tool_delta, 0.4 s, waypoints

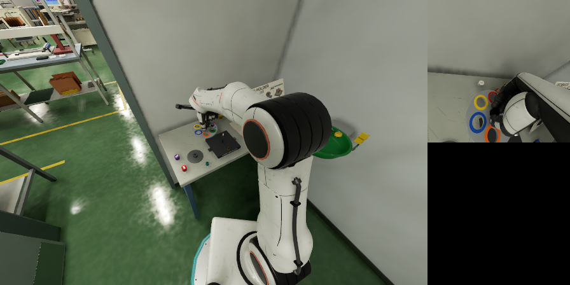R -51 576 644, -1 100 0, 16 0 99, 13, tips 21 44 177, 34 79 178, 9 77 178, -14 60 80, -31 59 72. Base. Head 6 48. Camera 722, 0 75 66, 100 0 0

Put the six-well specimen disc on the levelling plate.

R457499497500498552487t503527491i497485494m499488494r500500500l501500500
